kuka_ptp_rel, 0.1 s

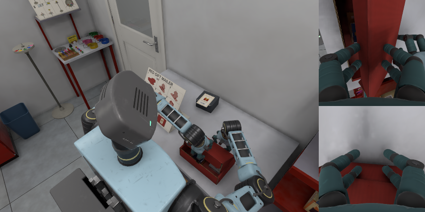R joints 52 16 -65 69 -129 71 -41, 567 -45 65, 21 19 -96, -4 -98 -20, 42, tips 19 -29 131, 19 29 131, -19 29 131, -19 -29 131. L joints 78 17 -102 109 -130 81 96, 425 -14 136, 39 -2 -92, 92 -4 39, 40, tips 18 28 130, 19 -28 131, -19 -28 131, -19 27 130. Torso joints 798. Base. Camera -68 -279 991, 47 54 -70, 69 -72 -8

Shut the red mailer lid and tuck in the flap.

R: PTP_REL {A1 0.01, A2 -0.03, A3 0.00, A4 -0.09, A5 0.02, A6 -0.02, A7 -0.05}
R: GRIP(41.6)
L: PTP_REL {A1 -0.77, A2 -0.10, A3 -0.86, A4 0.40, A5 -1.37, A6 0.00, A7 1.09}
L: GRIP(40.5)
L: SET_index({index_x 0.0, index_y -1.4, index_z 1.0})
L: SET_ring({ring_x 0.0, ring_y 1.5, ring_z 1.2})
